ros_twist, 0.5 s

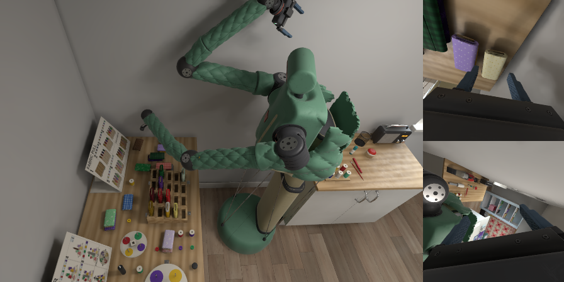R 113 -292 965, -82 -22 -52, -30 -60 74, 110. L 800 -236 91, -36 -9 -93, 25 -97 0, 64. Base. Camera 485 950 1462, -3 -65 -76, -99 -7 10

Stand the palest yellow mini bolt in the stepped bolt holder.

right_twist: {linear: {x: 0.000, y: 0.000, z: 0.000}, angular: {x: 0.00, y: 0.00, z: 0.00}}
right_gripper: {position: 0.110}
left_twist: {linear: {x: -0.005, y: 0.001, z: -0.080}, angular: {x: 0.00, y: 0.00, z: 0.02}}
left_gripper: {position: 0.064}
cmd_vel: {linear: {x: 0.000, y: 0.000}, angular: {z: 0.000}}
